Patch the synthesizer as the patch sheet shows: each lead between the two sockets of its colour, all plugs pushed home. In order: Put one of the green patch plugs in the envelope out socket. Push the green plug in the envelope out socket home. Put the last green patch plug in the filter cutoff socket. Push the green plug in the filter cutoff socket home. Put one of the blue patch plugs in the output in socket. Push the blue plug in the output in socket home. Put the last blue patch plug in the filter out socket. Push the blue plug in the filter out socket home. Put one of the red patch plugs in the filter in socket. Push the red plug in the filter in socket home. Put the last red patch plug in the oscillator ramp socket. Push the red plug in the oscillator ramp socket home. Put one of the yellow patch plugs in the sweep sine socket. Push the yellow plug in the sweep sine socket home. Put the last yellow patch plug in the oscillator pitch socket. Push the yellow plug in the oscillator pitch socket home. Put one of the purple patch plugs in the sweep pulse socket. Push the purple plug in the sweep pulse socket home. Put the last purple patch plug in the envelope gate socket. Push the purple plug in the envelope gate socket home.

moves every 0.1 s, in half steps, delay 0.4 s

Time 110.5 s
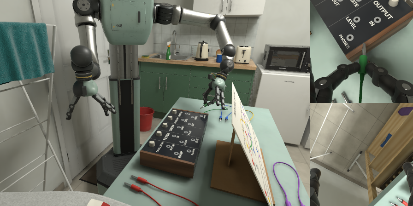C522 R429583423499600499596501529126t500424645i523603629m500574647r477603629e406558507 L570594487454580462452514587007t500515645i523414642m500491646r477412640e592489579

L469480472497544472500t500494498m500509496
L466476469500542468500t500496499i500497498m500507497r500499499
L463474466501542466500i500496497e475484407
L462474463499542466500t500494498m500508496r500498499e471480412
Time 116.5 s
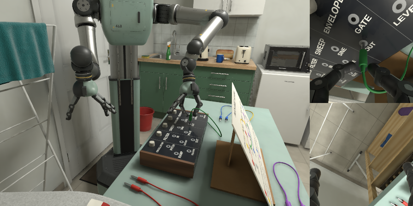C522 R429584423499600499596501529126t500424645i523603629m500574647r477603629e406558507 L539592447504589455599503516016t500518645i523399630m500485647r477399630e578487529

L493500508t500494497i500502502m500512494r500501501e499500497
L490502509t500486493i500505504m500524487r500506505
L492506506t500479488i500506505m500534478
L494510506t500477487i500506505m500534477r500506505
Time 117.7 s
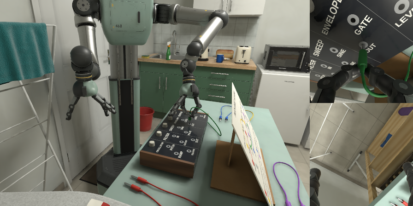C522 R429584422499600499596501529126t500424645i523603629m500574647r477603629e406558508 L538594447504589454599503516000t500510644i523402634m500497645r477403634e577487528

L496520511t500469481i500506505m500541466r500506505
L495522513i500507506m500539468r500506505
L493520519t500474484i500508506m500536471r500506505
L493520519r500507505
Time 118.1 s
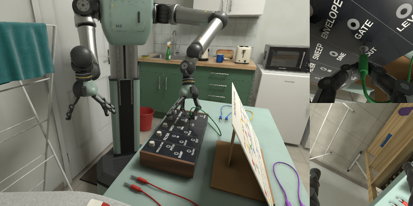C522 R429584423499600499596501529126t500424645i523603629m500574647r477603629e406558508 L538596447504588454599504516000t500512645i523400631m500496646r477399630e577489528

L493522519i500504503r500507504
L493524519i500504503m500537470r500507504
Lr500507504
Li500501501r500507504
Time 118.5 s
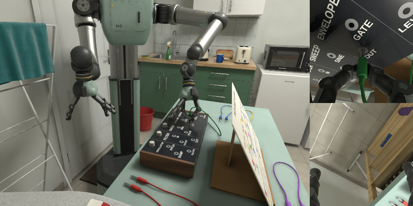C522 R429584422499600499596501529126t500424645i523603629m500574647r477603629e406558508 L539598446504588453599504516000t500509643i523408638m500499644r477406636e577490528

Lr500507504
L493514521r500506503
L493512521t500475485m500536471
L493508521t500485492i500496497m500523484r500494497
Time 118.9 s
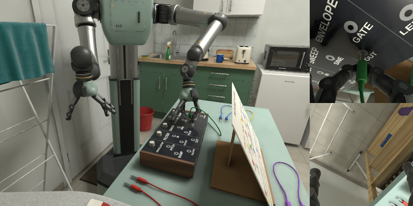C522 R429584422499600499596501529126t500424645i523603629m500574647r477603629e406558508 L539599446504588453599504516000t500509643i523412640m500498644r477414641e576491527

L493506521t500501499i500492494m500499498r500486492
Lt500510502i500486489m500484502r500482488
Lt500510502i500486489m500484502r500484488
Lm500484503r500488491
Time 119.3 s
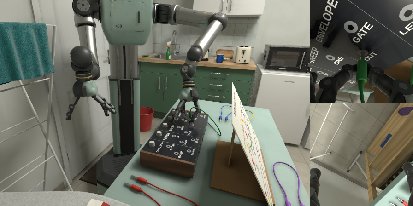C522 R429584422499600499596501529126t500424645i523603629m500574647r477603629e406558508 L539599446504588453599504516000t500509643i523412641m500498644r477421644e576491527

Lt500505501i500496497m500489501r500494496
Li500498498m500496500r500497498
L496498499m500501500
L496490499m500502500
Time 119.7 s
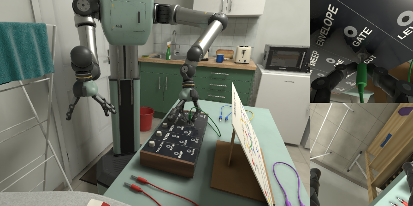C522 R429584422499600499596501529126t500424645i523603629m500574647r477603629e406558508 L538600448504589455599503516014t500517645i523401632m500486646r477402633e577491528

L496480499m500502500
L496476501
L496474501
L496476499
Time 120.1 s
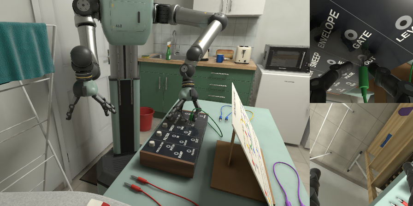C522 R429584423499600499596501529126t500424645i523603629m500574647r477603629e406558507 L538600448504589455599503516022t500520645i523398630m500480647r477397629e577491528

L496480499e503490499
L497490501e499496497
Le499502497
hold
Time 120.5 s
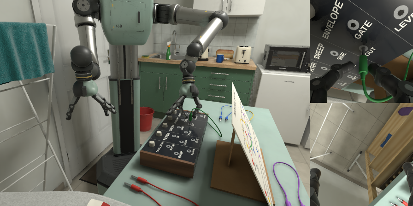C522 R429583423499600499596501529126t500424645i523603629m500574647r477603629e406558507 L538594448504589454599503516021t500520645i523398629m500481647r477397629e577489529

hold
L496498505t500497500m500503500
L499500508t500494500m500505500
Lm500505500
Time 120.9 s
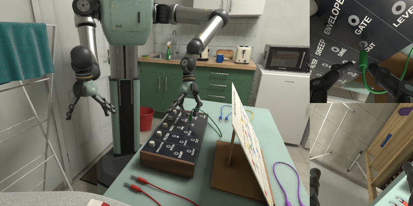C522 R429584423499600499596501529126t500424645i523603629m500574647r477603629e406558507 L538592448504589455599503516021t500520645i523398629m500481647r477397629e578486528

Lt500494500m500505500
Lt500494500m500505500
Lt500494498m500508497
Lt500484492i500505504m500526487r500503502
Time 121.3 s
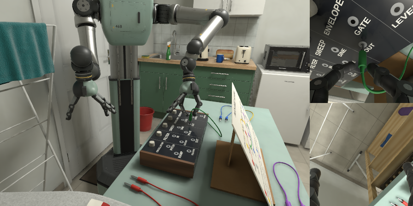C522 R429584423499600499596501529126t500424645i523603629m500574647r477603629e406558507 L539592448504589454599503516015t500517645i523398629m500484647r477397629e578486529

Lt500474484i500506505m500540473r500506505
Lt500471481i500506505m500543468r500506505
Lt500471482i500506505m500544468r500506505
Li500506505r500506505
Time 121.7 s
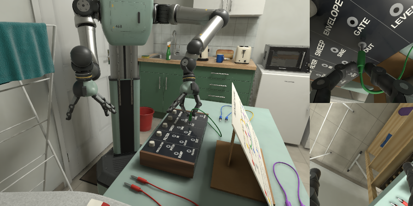C522 R429584423499600499596501529126t500424645i523603629m500574647r477603629e406558507 L539592448504589454599503516010t500514646i523398629m500486647r477397629e578486529

Lt500472483i500507505r500507505
Li500507504r500507505
L496504501
L494506500i500506503r500504503
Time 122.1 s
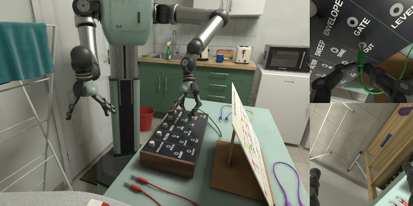C522 R429584423499600499596501529126t500424645i523603629m500574647r477603629e406558507 L539592448504589454599503516006t500511644i523405635m500488646r477404635e578486529

L493510502i500507504
L494512504i500507504r500501500
L496516505i500507503r500499499
L496520505
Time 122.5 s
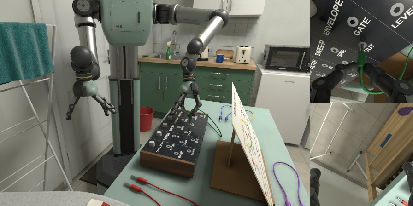C522 R429584423499600499596501529126t500424645i523603629m500574647r477603629e406558507 L539593448504589454599503516006t500511644i523413640m500488646r477411640e578486529

L496522505
L497518503
L494520504
L494524504
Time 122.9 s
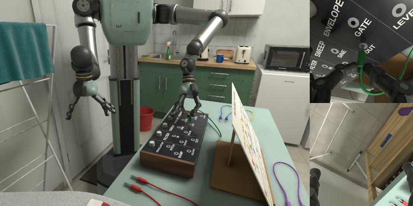C522 R429584423499600499596501529126t500424645i523603629m500574647r477603629e406558507 L538594448504589454599503516006t500511644i523421644m500488646r477415643e578487529

L494526504
L496530505m500543469
L496532505
L495536507
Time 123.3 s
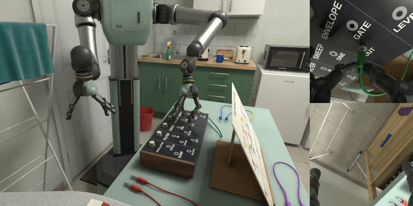C522 R429583423500600499596501529126t500424645i523603629m500574647r477603629e406558507 L538595448504588454599503516006t500511644i523422645m500487646r477416643e578488528

L494530504
L494524506
hold
hold
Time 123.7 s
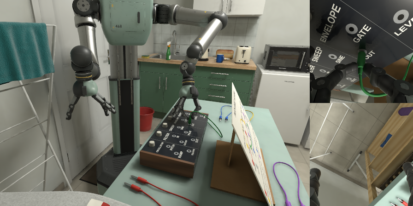C522 R429584423499600499596501529126t500424645i523603629m500574647r477603629e406558507 L538598448504589454599503516006t500511643i523422645m500488646r477416643e577490528

hold
hold
L495514507t500478489m500534480r500497498
L495504509t500492497m500513495r500499499
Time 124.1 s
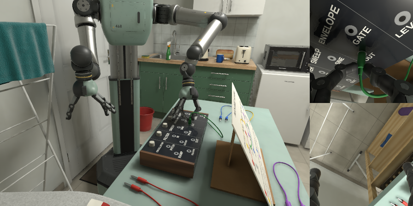C522 R429583423500600499596501529126t500424645i523603629m500574647r477603629e406558507 L538598448504588453599504516006t500512643i523422645m500488646r477416643e577490528

L495502507t500501500m500501500r500499500
L494504506m500500499
Lt500501500m500500499r500498499
hold
Lt500503500i500495498m500498500r500496498
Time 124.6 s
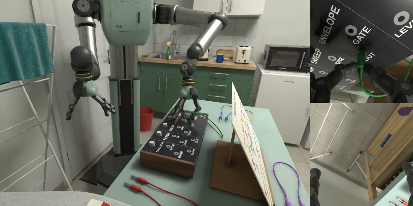C522 R429584422499600499596501529126t500424645i523603629m500574647r477603629e406558507 L538598448504589454599503516008t500512644i523422645m500487646r477417644e577490529

Lt500507500i500489495m500494501r500492495
Lt500508500i500486492m500493501r500493496
Li500486492m500495501r500489492
L497498503t500503500i500487491r500493495
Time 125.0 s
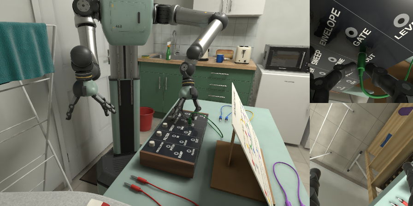C522 R429583423499600499596501529126t500424645i523603629m500574647r477603629e406558507 L538598449504589454599503516011t500515644i523422645m500486646r477415643e577490528

L497484509t500501501i500489492r500492494
L493466519r500493494
L491450531e518474521
L491438539i500498498e522466527
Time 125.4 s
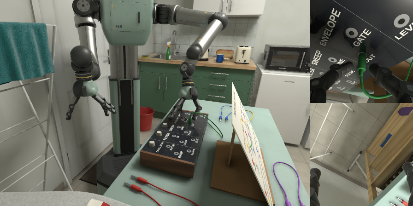C522 R429584423499600499596501529126t500424645i523603629m500574647r477603629e406558507 L538598449504589455599503516024t500522644i523406636m500480647r477407637e577490528

L491422539r500496496e521462531
L489414537i500499499e519460530
L490408530i500497497
L492410523
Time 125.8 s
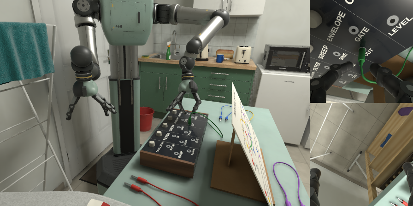C522 R429583423499600499596501529126t500424645i523603629m500574647r477603629e406558507 L538590454504589454599504515025t500522645i523399631m500479647r477401632e580486531

L494444513
hold
L493500502
hold
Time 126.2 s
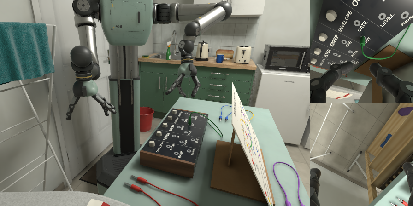C522 R429584423499600499596501529126t500424645i523603629m500574647r477603629e406558507 L537571461504589454599504515025t500522645i523400631m500479647r477401632e584476538

hold
hold
hold
L493500502
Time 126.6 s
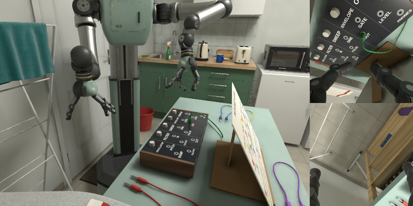C522 R429584423499600499596501529126t500424645i523603629m500574647r477603629e406558507 L536566461504589454599503515025t500522645i523400631m500479647r477401632e584473540

L493500502
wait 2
L519524538495512507500t500496500i500498498m500504500r500497497
L542548574491522514500t500494500m500505500
L559558592488526515500m500506500
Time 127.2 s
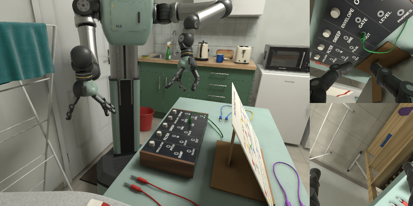C522 R429584423499600499596501529126t500424645i523603629m500574647r477603629e406558507 L536566461504589454599503515025t500522645i523400631m500479647r477401632e584473539

L559556592489528513500t500494500m500506500
L555556585493530508500t500494500m500506500
L553558580498534499500t500497499m500504499
L552558575501538492500t500493497i500499499m500510496r500498498
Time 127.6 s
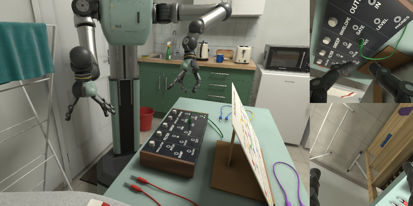C522 R429584422500600499596501529126t500424645i523603629m500574647r477603629e406558507 L540571468496588452599508507020t500520645i523400632m500482647r477401633e590478555

L552558571502540488500t500499499i500497497m500502499r500496496
L549554561503542486500t500495499i500498498m500507498r500497497
L540546550502544488500t500492497i500501500m500510495r500499499
L521526526501528492500t500490496i500504503m500515493r500503502
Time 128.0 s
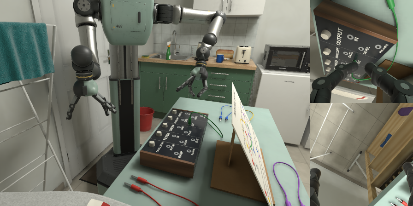C522 R429583423499600499596501529126t500424645i523603629m500574647r477603629e406558507 L554583487481585451598513484008t500514645i523401632m500488647r477402633e592484585

L503510510t500503501i500496496m500495502r500498498
Li500491492m500494503r500496496
Lt500503502r500493494
hold
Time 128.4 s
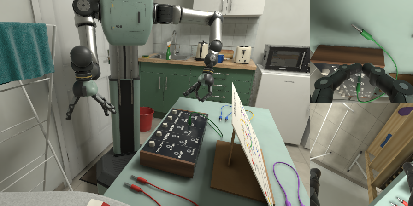C522 R429583423499600499596501529126t500424645i523603629m500574647r477603629e406558507 L564595500474587459589505455000t500510643i523402634m500495644r477403634e591485592

Li500496496
L497500501i500496496r500495496
L500500500
Li500496496
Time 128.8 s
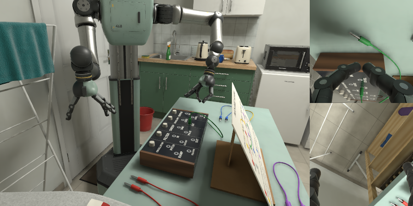C522 R429584423500600499596501529126t500424645i523603629m500574647r477603629e406558507 L565596501474588460587503451003t500511644i523401633m500491646r477406636e591485592

Lr500496497
Lr500496496
hold
L491510490
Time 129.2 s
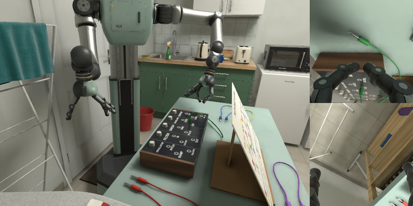C522 R429584423499600499596501529126t500424645i523603629m500574647r477603629e406558507 L566596501474588460587503451005t500512645i523400632m500490647r477402633e591485592

L482528466
L478542452
L482542455
L484538467
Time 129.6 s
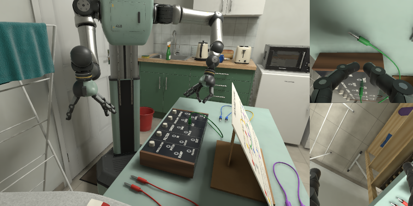C522 R429584423499600499596501529126t500424645i523603629m500574647r477603629e406558507 L565596500474588460587503451005t500512645i523401632m500490647r477398630e591485592

L488532481
L492528493
L496526501
L497526503
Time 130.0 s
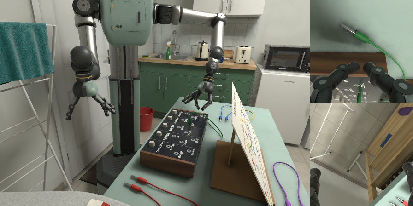C522 R429584422499600499596501529126t500424645i523603629m500574647r477603629e406558507 L562604491474588460587504451005t500512645i523401632m500490647r477398629e592488578

L497526501
L497526501
L497524503
L497518503
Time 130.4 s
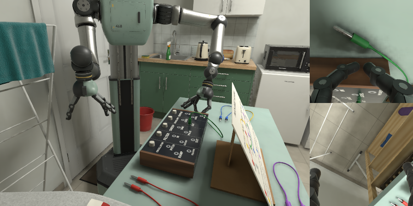C522 R429583423499600499596501529126t500424645i523603629m500574647r477603629e406558507 L561611489474588460587504451005t500512645i523401632m500490647r477397629e592491572

L497508503
L497502503
hold
hold
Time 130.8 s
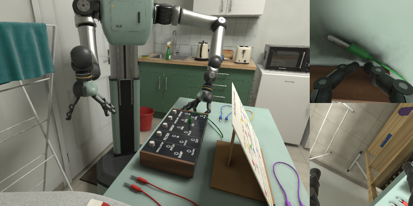C522 R429584423499600499596501529126t500424645i523603629m500574647r477603629e406558507 L561616489474588460587504451005t500512645i523401632m500490647r477397629e591494569

L504500514
L509500524
L513500530
L513500530
L511500529
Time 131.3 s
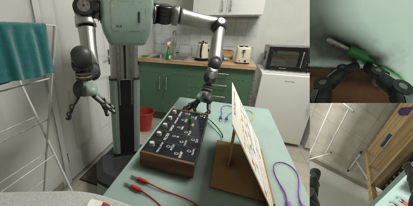C522 R429584423499600499596501529126t500424645i523603629m500574647r477603629e406558507 L561617489474588460587503451005t500512645i523401632m500490647r477397629e591494568

L512500527
L512500527
L514500528
L511500529
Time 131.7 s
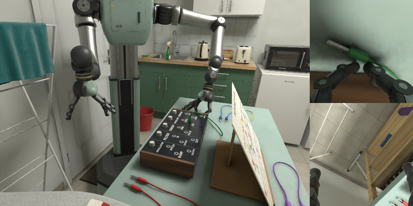C522 R429584423499600499596501529126t500424645i523603629m500574647r477603629e406558507 L564616494474588460587503451005t500512645i523401632m500490647r477397629e591493573

L511500529
L512500527
L514502528
L511502529
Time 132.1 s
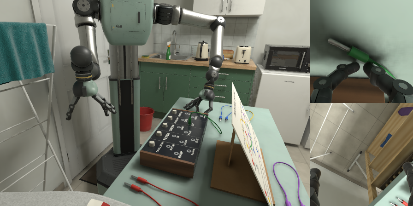C522 R429584423499600499596501529126t500424645i523603629m500574647r477603629e406558507 L567616499474588460587503451005t500512645i523401632m500490647r477397629e592492578

L511500529
L511500529
L512500527
L512500527
